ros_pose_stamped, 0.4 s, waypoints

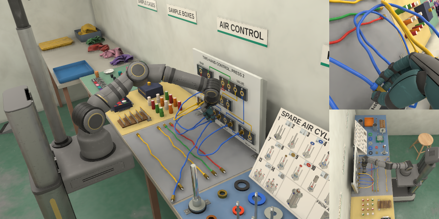R 594 -31 107, 27 -16 -95, -7 98 -18, 9, tips 12 29 104, 19 50 105, 3 52 104. Base. Camera -83 -1125 881, 33 81 -48, 89 -44 -12
pose: {position: {x: 0.5940, y: -0.0309, z: 0.1065}, orientation: {x: -0.049, y: 0.986, z: -0.087, w: 0.135}}
gripper: {position: 0.0091}
thumb: {thumb_x: 0.0123, thumb_y: 0.0294, thumb_z: 0.1038}
index: {index_x: 0.0186, index_y: 0.0505, index_z: 0.1047}
middle: {middle_x: 0.0034, middle_y: 0.0516, middle_z: 0.1043}
base: {forward: 0.0000, left: 0.0000, turn_left: 0.000}

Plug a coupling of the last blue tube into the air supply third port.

pose: {position: {x: 0.6167, y: -0.0303, z: 0.1003}, orientation: {x: -0.012, y: 0.986, z: -0.091, w: 0.140}}
gripper: {position: 0.0000}
thumb: {thumb_x: 0.0148, thumb_y: 0.0455, thumb_z: 0.0975}
index: {index_x: 0.0169, index_y: 0.0395, index_z: 0.1004}
middle: {middle_x: 0.0040, middle_y: 0.0465, middle_z: 0.1026}
